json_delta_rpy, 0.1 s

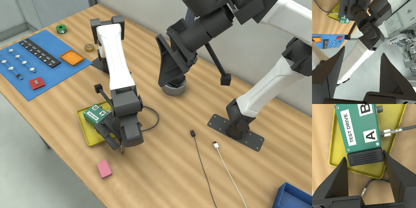R 318 -86 36, 2 -38 -92, -99 10 -6, 75. L 245 103 308, 46 -59 -67, 89 25 39, 75. Camera 621 315 719, -54 -35 -77, -56 83 2

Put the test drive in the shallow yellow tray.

{"right": {"position": {"x": -2.7, "y": 5.4, "z": 20.7}, "rotation": {"roll": 2.6, "pitch": -2.9, "yaw": 0.7}}}
